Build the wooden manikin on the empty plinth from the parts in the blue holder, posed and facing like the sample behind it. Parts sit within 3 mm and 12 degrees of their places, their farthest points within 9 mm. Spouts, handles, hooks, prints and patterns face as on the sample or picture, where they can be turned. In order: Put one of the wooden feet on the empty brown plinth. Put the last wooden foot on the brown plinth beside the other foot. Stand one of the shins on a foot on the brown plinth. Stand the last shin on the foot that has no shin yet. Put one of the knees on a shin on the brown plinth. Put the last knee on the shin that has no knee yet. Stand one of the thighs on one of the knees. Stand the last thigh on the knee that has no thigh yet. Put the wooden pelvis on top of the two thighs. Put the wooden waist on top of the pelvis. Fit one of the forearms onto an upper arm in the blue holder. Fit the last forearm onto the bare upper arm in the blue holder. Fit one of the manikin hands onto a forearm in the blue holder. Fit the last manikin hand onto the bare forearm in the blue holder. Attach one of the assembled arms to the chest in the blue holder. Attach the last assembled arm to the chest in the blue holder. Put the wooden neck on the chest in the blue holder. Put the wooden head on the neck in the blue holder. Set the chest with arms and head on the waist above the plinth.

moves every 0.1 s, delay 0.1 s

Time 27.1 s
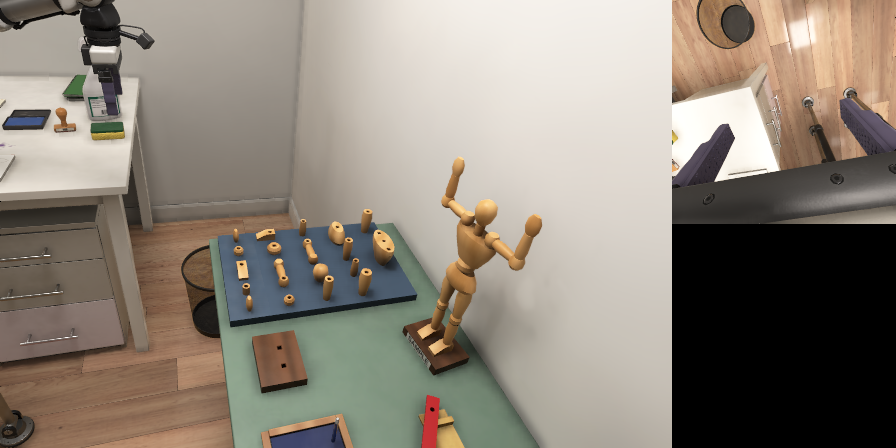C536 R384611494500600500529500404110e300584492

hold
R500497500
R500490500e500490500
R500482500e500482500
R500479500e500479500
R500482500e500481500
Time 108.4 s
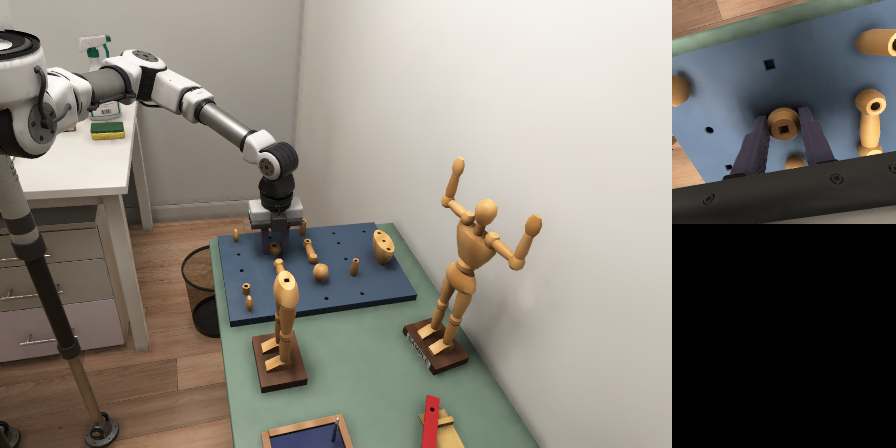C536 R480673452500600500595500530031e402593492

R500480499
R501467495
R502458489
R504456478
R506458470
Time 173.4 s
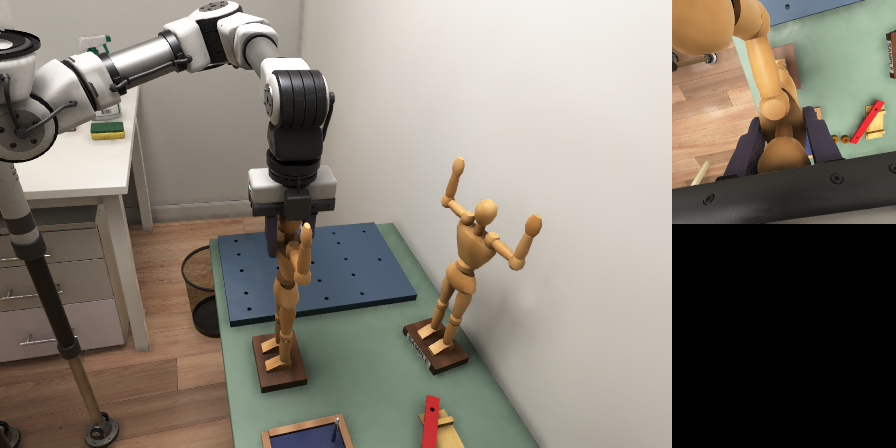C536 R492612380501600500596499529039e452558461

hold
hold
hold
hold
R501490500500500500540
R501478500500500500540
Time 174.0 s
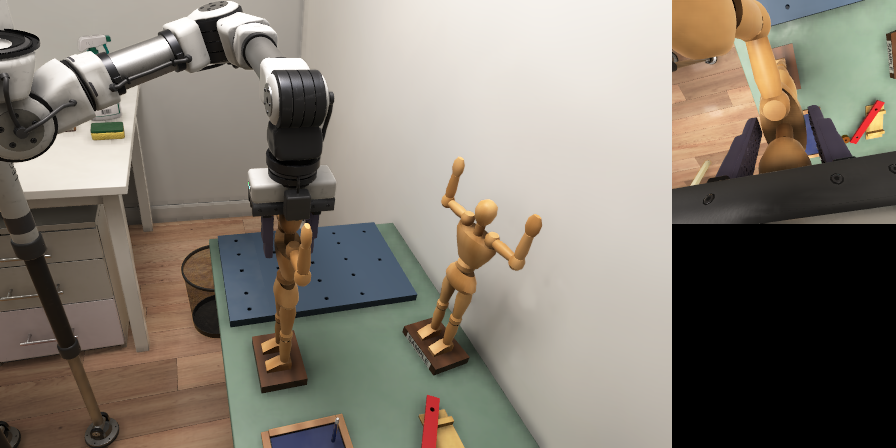C536 R492612380500600500596500529049e452558461

R500464500500500500540
R500454500500500500540
R500449500500500500540
R500449500500500500540
R500452500501500500530
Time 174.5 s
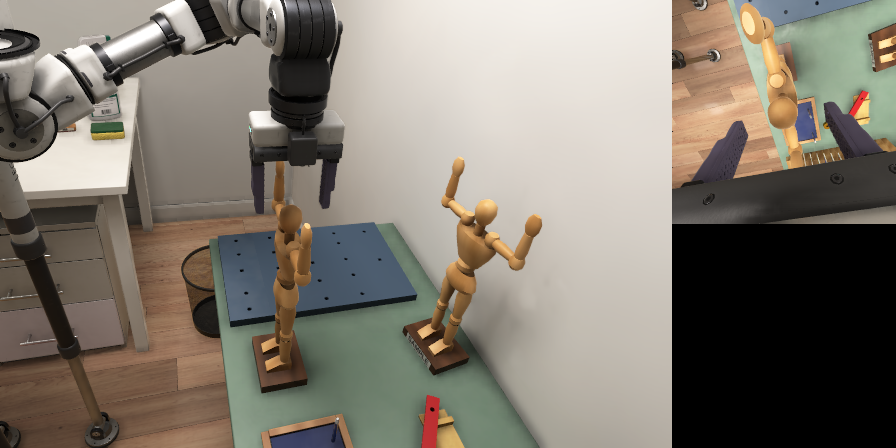C536 R492589380501600500596499529087e450549459

R500456500
R500466500
R500478501
R500490501
R500497500
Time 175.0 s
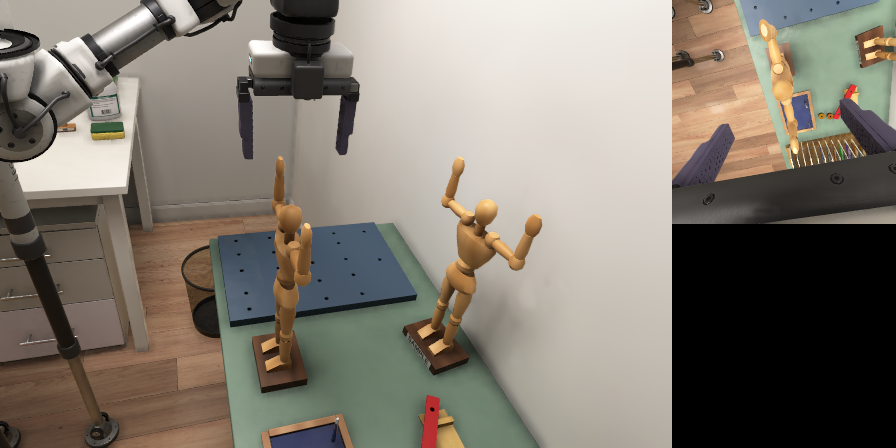C536 R492571380501600501596499529110e449540454

hold
hold
hold
hold
hold
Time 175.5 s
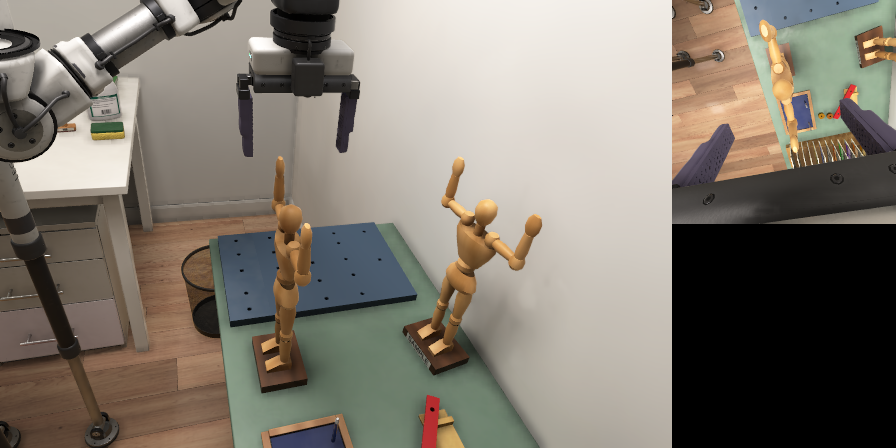C536 R492571380501600501596499529110e449540454

hold
hold
hold
hold
hold
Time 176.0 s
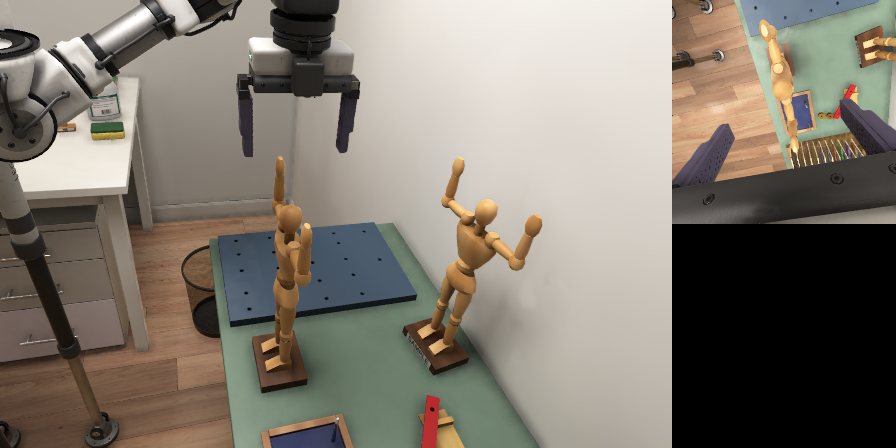C536 R492571380501600501596499529110e449540454

done
